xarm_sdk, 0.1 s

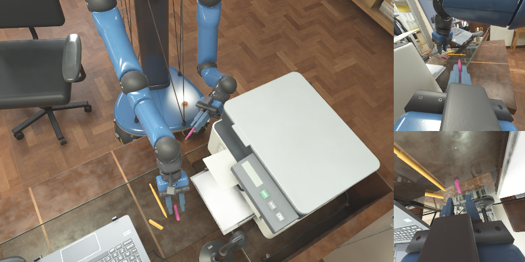R 858 -75 53, 57 1 -82, -2 100 0, 30. L 585 54 84, 68 -73 -9, -70 -60 -39, 7. Camera 1143 -147 1077, -47 17 -87, 23 97 7
right.set_servo_cartesian([858.2, -74.5, 53.0, -179.8, 34.9, -178.5])
right.set_gripper_position(271)
left.set_servo_cartesian([585.5, 54.3, 84.0, -102.3, -66.3, -126.1])
left.set_gripper_position(63)

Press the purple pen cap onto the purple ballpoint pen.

right.set_servo_cartesian([858.1, -73.4, 46.5, -179.9, 34.9, -178.6])
left.set_servo_cartesian([585.5, 54.2, 84.1, -102.5, -66.3, -125.9])
left.set_gripper_position(0)
